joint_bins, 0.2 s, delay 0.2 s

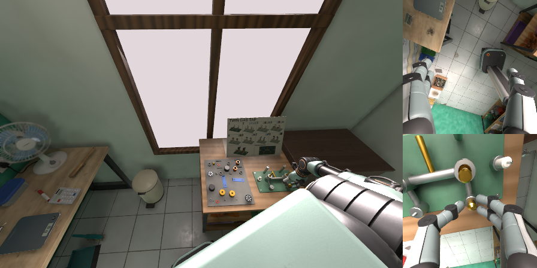R joints -29 60 62 73 -51 91, 202 -677 53, -3 -5 -100, -50 -86 6, 20, tips 0 -18 145, 12 19 146, -12 20 146. L joints 25 81 114 -87 115 -63, 388 452 521, 1 -1 -100, 0 -100 1, 126, tips 0 75 145, 12 -74 147, -12 -74 147. Torso joints 899. Base. Head -26 46. Camera 124 -36 862, 63 -30 -72, -43 -90 0

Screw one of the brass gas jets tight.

125 128 130 128 131 130 30 128 131 128 128 125 128 128 126 128 127 129 128 129 127 128 255 128 128 128 128 128 128 128 128 128 128 128 128 128 128 128
